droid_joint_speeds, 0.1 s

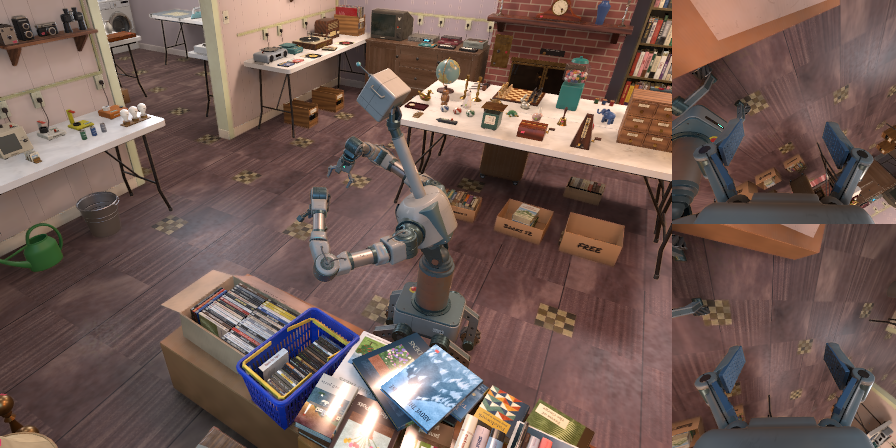R joints 129 24 -62 104 -92 116 168, 541 -71 588, 36 0 -93, 93 0 36, 96. L joints 107 49 -52 115 -86 100 123, 540 176 485, 21 -29 -93, 81 -49 33, 96. Torso joints 65. Base. Camera -206 1708 1637, 32 -76 -56, -92 -39 0

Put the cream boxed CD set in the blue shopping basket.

[-0.03, 0.00, -0.02, 0.00, -0.02, -0.02, -0.01, 0.00, 0.67, -0.18, -0.59, -0.16, 0.12, -0.01, 0.58, 0.00, 0.007, 0.000, 0.000, 0.00]
